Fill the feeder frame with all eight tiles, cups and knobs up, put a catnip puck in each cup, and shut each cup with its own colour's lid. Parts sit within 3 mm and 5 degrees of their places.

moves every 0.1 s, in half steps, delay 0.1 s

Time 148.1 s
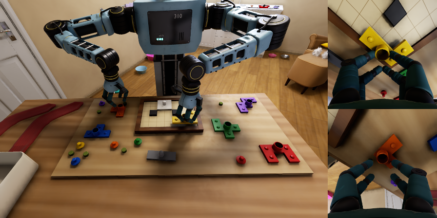C542 R439614393490599509430499429038t519473631i519527631m481527631r481473631e383547432 L523612356502600497572501570024t519520630i519479630m481493627r481507627e591542388

hold
hold
hold
hold
L504498501
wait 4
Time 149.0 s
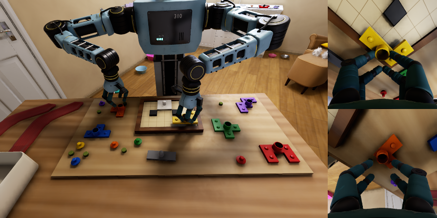C542 R439614393490599509430499429038t519473631i519527631m481527631r481473631e383547432 L523612356502600497572501570024t519520630i519479630m481493627r481507627e591542388

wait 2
R502508502 L500504502500500498500
R502516502502500500500 L500508502499500496500
R502522502 L502516502
R500522502 L502520502
R500518502 L504520499
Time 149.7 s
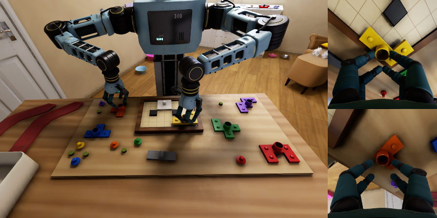C542 R439616393490599510430500429038t519473631i519527631m481527631r481473631e383547431 L523613356504600496572500570024t519520630i519479630m481493627r481507627e590542387

R500514502 L504518499
L504512499
hold
R502500502
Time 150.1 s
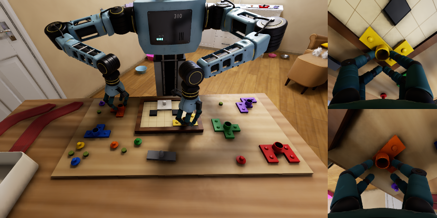C542 R439619393490599510430500429038t519473631i519527631m481527631r481473631e384548431 L523617356504600496572499570024t519520630i519480630m481493627r481507627e590544387

hold
hold
R502498502500502500500t500512500i500488500m500488500r500512500 Lt500495499i500509498m500501500r500499500
Rt500503499i500496499m500495499r500504499 Lt500499500i500499500m500501500r500501500
Rt500507498i500489497m500489497r500511497 Lt500502500i500498500m500498500r500502500
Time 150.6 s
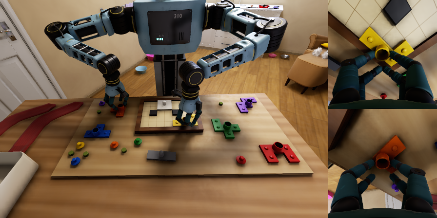C542 R439619393490599510429500429027t519479631i519522631m481521631r481479631e384548431 L523617356504600497572500570026t519520631i519479630m481493627r481508627e590544387

Rt500501500i500500499m500494500r500505500 Lt500504500i500496500m500496500r500504500
R502498502500502500500t500499501m500497501r500503501 L502500502498498500500t500507500i500494500m500487502r500512502
Rm500498501r500502501 L502496502t500506500i500494500m500485503r500514503
Rt500503499i500496499m500498499r500502499 L503476504t500503500i500498500m500487503r500513503
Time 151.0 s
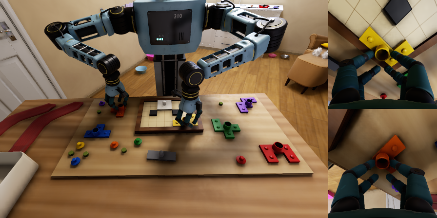C542 R439619393490599510429501430029t519477631i519523631m481516631r481483631e384548431 L523617356504600496571500570038t519527631i519473631m481483628r481517628e590544387

R500496502t500508498i500490498m500492497r500508497 L505456503500494500500m500491502r500509502
R500476502t500506499i500492499m500494498r500505498 L521452503500472500500
R502452502498498500500t500505499i500492499 L541462504500444500500m500496501r500503501
R517430504i500491498r500501500 L559476506500422500500r500502501
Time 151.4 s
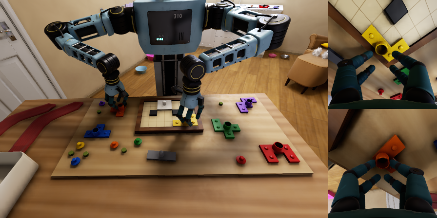C542 R439616393491599510429500430025t519480631i519521631m481510629r481489629e383547431 L526610356504600496561500579039t519528631i519473631m481474630r481525630e593541388

R535422507t500505498i500490497m500498499r500502499 L572488506502410500500
R572434512t500506498i500489497m500497499r500503499e525490436 L574494506500406502500
R603454516t500507498i500487496m500496498r500505498e545504403 L572498506500404502500
R630476518500500502500t500508498i500486495m500495498r500505498e569514373 L570498508500404500500
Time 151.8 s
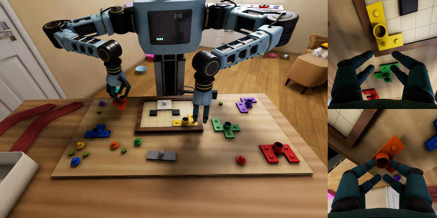C542 R449605395490599509429500429025t519480631i519521631m481507628r481491628e386546424 L537609357505600499513501599039t519528631i519473631m481473631r481527631e602540393

R638490521t500510497i500484494m500495498r500506498e588522368 L568500509502406500500e544496526
R632498522i500483494m500495498r500505498 L566500507502406500500
R620502519 L564498507500406500500
R598508519 L560498508500404500500
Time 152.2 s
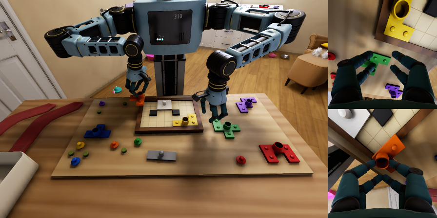C542 R470604398489599509429499429024t519480631i519520631m481506627r481493627e401549404 L548609358504600502459500591039t519528631i519473631m481473631r481527631e609540398

R577516513500502498500 L557498506500404500500
R548526509 L555502504500404500500
R523534505 L553504503500406500500
R507532503 L549510501500410498500
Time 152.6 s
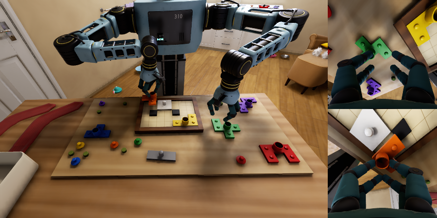C542 R481608399489599510429499430024t519480631i519520631m481506627r481493627e410553397 L558609359502600504417499555039t519528631i519473631m481473631r481527631e616541404

R500526502 L542514500500418498500
R500516502 L532520499500428498500e512502512
R498508502500500500500 L520522499498442500500
R498502502 L510522501498460500500
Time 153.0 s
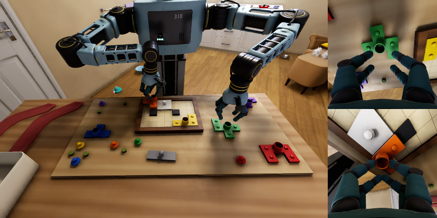C542 R481612399490599509429499430024t519480631i519520631m481506627r481493627e410555397 L564612359500600504401500514039t519528631i519473631m481473631r481527631e619542407

L502520502500476500500
hold
hold
hold
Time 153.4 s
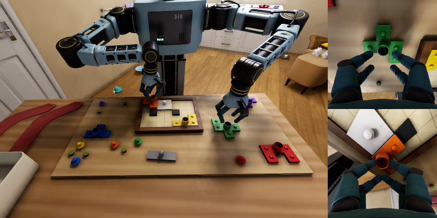C542 R481612399489599510429499430024t519480631i519520631m481506627r481493627e410555397 L565615359500600505400500504039t519528631i519473631m481473631r481527631e619542407

hold
hold
hold
R498500502 L498498502
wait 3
L498500502
hold
hold
R498502502498502498500 L498506502498498500500
R499508504496502499500 L496514503
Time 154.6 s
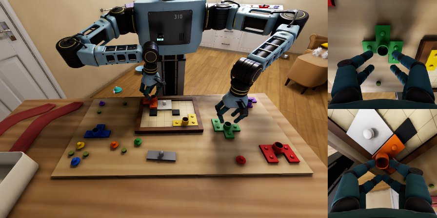C542 R481612399490599509429499430024t519480631i519520631m481506627r481493627e410555397 L564615359500600504400500504039t519528631i519473631m481473631r481527631e619542407

R499516504 L496520503
R499520504 L496522503
R498520502 L498520502
R500518502 L500514502
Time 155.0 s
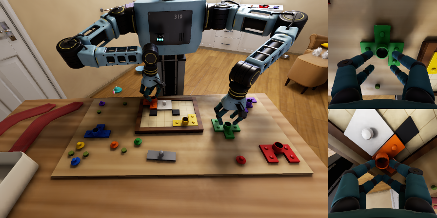C542 R481615400490599508428498431024t519480631i519520631m481506627r481493627e410556398 L564619359500600504400500503039t519528631i519473631m481473631r481527631e618544407

R500512502
R498508502
L498500502
hold
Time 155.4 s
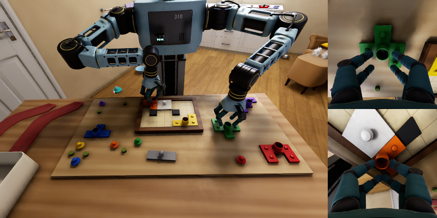C542 R481616400490599508428498430024t519479631i519519630m481506627r481493627e410556398 L564620359500600504400500503039t519528631i519473631m481473631r481527631e618544407

hold
R496490503
R496480503
R498476502
R500478502
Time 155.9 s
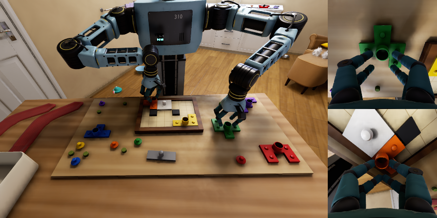C542 R480614400490599508428498430024t519479631i519519631m481506627r481493627e410556398 L564620359500600504400500503039t519528631i519473631m481473631r481527631e618544407

hold
hold
R498498502
hold
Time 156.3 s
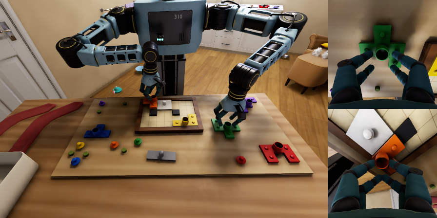C542 R481612400490599508428498431024t519479631i519519631m481506627r481493627e410555397 L564620359500600504400500503039t519528631i519473631m481473631r481527631e618544407

hold
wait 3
R498500502499502496500
R498502502499504492500
R496504501
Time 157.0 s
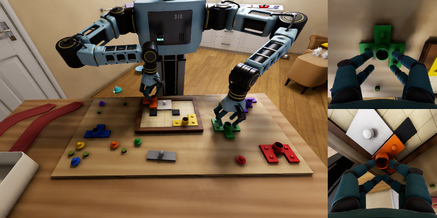C542 R481612400491599508428499431024t519479631i519519631m481506627r481493627e409555398 L564620359500600504400500503039t519528631i519473631m481473631r481527631e618544407

R498506500499502494500
R498510500
R500516502
R500520502
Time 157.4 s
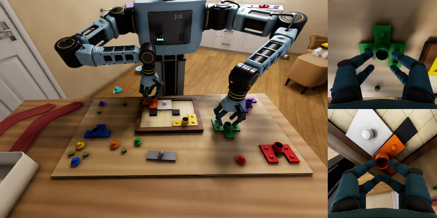C542 R480614400494600508427501432024t519479631i519519631m481506627r481493627e407556400 L564620359500600504400500503039t519528631i519473631m481473631r481527631e618544407

R501518504
R499512504
hold
R496504503
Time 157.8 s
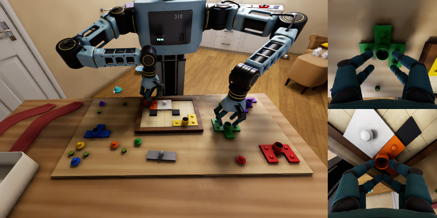C542 R481616400494600508427501432024t519479631i519519630m481506627r481493627e407557400 L564620359500600504400500503039t519528631i519473631m481473631r481527631e618544407

hold
hold
R498502502500498500500t500505499i500492498m500498499r500502499 L498498500500498498500t500489500i500511500m500511500r500488500
Rt500499500i500499500m500501500r500501500
Rt500498500i500502500m500502500r500498500 Lt500492500i500508500m500507500r500496499
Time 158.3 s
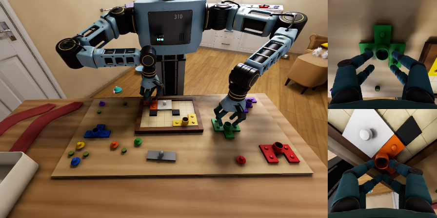C542 R481616400495600508427501432024t519479631i519519630m481506627r481493627e407557400 L564620359500600504400500503034t519525631i519475631m481475631r481525631e618544407

Rt500496500i500504500m500504500r500496500 L498498502500498500500t500498499i500505499m500503499r500496498
Rt500493500i500508500m500514502r500486502 Lt500494497i500512496m500508497r500492496
R500496500500498500500m500516503r500485503 L500500502t500491496i500517494m500512495r500486495
R500478502500500500500t500498500i500503500m500514503r500486503 Li500516494r500489496
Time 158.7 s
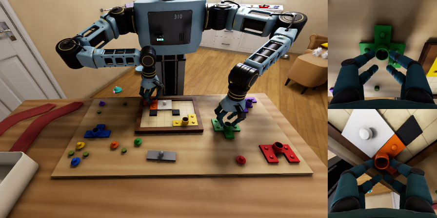C542 R480617400494600508428501431033t519474631i519524631m481511628r481488628e407557400 L564620359500600504400500502026t519521631i519479631m481484630r481516630e618544407

R496460499t500501500m500509502 L500494502t500489497i500517494m500508497r500491497
R478454487500494500500r500495501 L500474502r500496499
R453462468500484498500m500503500 L496450503500498500500t500492498i500512496m500499501r500502501
R419474441498470498500r500498500 L480428505500480500500t500495499i500508498m500494502r500506502
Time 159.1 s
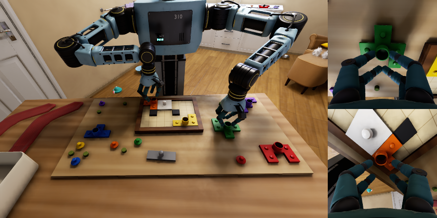C542 R479611398495600508429501430038t519473631i519527631m481526631r481475631e404553401 L564618359500600504400500502025t519520631i519479631m481493627r481506627e618543407

R388486419498460498500 L457420510500458500500r500505502
R369494403496454499500 L420434517500434500500t500494498i500510497m500498501r500502501
R360500397496452499500 L386454524500422500500t500492498i500512497m500502500r500498500
R360502395496450499500e454474563 L364476525500414500500t500491498i500513496m500504499r500496499e428488435
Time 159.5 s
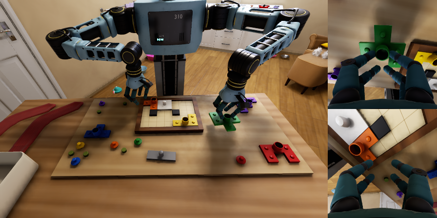C542 R464609387495600506443502418038t519473631i519527631m481527631r481473631e395550410 L558607360499600504402500482025t519521631i519479631m481488628r481510628e617540406

R360500395496450499500 L357490528502412500500t500491497i500515495m500505498r500495498
R362500396496452499500 L354496527500410500500t500490497i500517494m500505498r500495498
R367500400496452499500 L354500527500410500500i500518494m500505498r500496498
R380504408498456498500 L356500526500410502500
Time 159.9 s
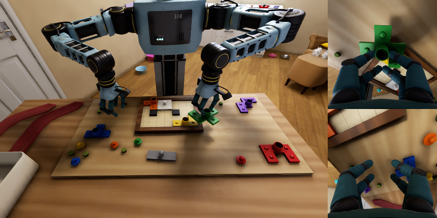C542 R438609366496600503472501404038t519473631i519527631m481527631r481473631e388546421 L532604364499600503426501432025t519520631i519479631m481493627r481506627e600539392

R398508420498462500500 L360500524500410502500
R423518440498470500500 L372500522498416502500t500490497
R447526457496478501500 L385502518498424502500
R470528476496486501500 L407508515498436502500
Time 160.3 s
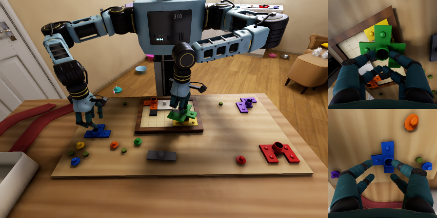C542 R421611353497600502493502400038t519473631i519527631m481527631r481473631e388546420 L509605367498600502468501405024t519520631i519479631m481493627r481506627e582540385

R488526490496492503500 L427514512498448502500
R500516498498496502500 L457526508500464502500
L478534505
R502502502 L496532503
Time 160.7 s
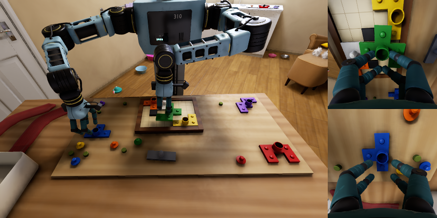C542 R419615351496600500498500400038t519473631i519527631m481527631r481473631e388547419 L497607369497600501495501400024t519520631i519479631m481493627r481506627e574542384

L502526502
L502514502
L502506502498500500500
hold
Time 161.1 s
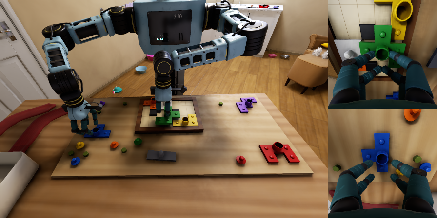C542 R419615351496600500499500400038t519473631i519527631m481527631r481473631e388547419 L496612369496600501498501400024t519520631i519479631m481493627r481506627e572544384

hold
hold
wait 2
R504496501 L504500501
hold
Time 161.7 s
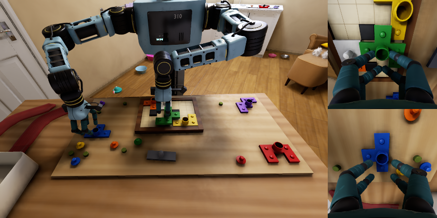C542 R419615351496600500498500400038t519473631i519527631m481527631r481473631e388547419 L496612369496600501498501400024t519520631i519479631m481493627r481506627e573544384

hold
hold
L502498502
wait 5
R503506504 L502502502500498500500
R505514503500498500500 L502506502500496500500
